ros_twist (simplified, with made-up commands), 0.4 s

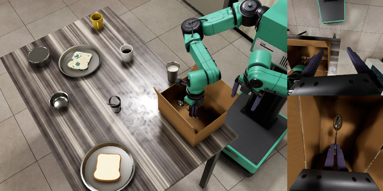R 495 -137 84, 2 4 -100, -100 7 -1, 6. L 390 15 224, 0 0 -100, 0 100 0, 80. Camera 1063 211 1191, -37 -43 -83, -70 71 -5

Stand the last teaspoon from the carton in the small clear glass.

right_twist: {linear: {x: 0.011, y: -0.095, z: 0.209}, angular: {x: 0.39, y: -0.06, z: -0.44}}
right_gripper: {position: 0.000}
left_twist: {linear: {x: 0.000, y: 0.000, z: 0.000}, angular: {x: 0.00, y: 0.00, z: 0.00}}
left_gripper: {position: 0.080}
